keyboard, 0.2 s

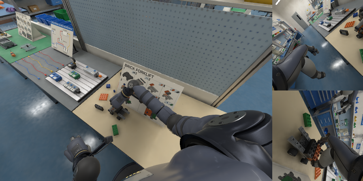R -147 648 399, -42 86 29, -58 -1 -81, 59, tips 15 10 124, 23 84 125, 6 84 126, -10 43 56, -22 41 51. L -248 571 125, -16 98 13, 77 21 -61, 75, tips 15 -2 124, 24 -92 126, 7 -92 125, -10 -40 66, -21 -39 60. Base. Head -28 50. Camera 1508, 0 77 64, 100 0 0

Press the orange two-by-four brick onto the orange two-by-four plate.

R> x15 L> x1
